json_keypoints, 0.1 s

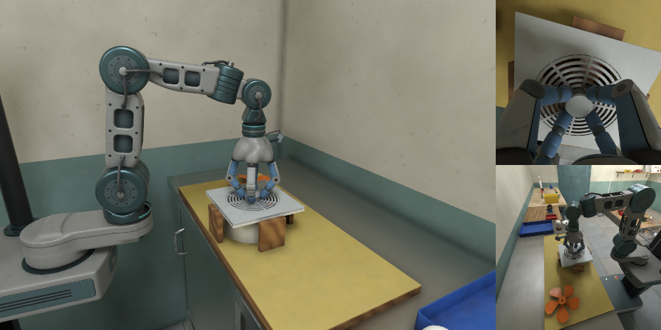R 541 -51 127, -1 -1 -100, -42 -91 2, 35, tips 0 -27 156, 28 0 157, 0 28 157, -27 0 157. Base. Camera 275 -739 473, 32 88 -34, 94 -34 1
{"arm": {"points": [542.7, -49.4, 246.6, 553.0, -25.8, 126.2, 529.6, -76.1, 127.1], "thumb": [0.0, -26.7, 155.9], "index": [27.9, 0.0, 156.6], "middle": [0.0, 27.7, 157.2], "ring": [-26.6, 0.0, 156.8]}, "base": [0.0, 0.0, 0.000]}

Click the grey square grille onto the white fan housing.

{"arm": {"points": [542.6, -49.4, 245.6, 553.5, -24.8, 125.1, 529.2, -76.9, 126.0], "thumb": [0.0, -28.7, 155.9], "index": [29.9, 0.0, 156.6], "middle": [0.0, 29.8, 157.2], "ring": [-28.6, 0.0, 156.8]}}
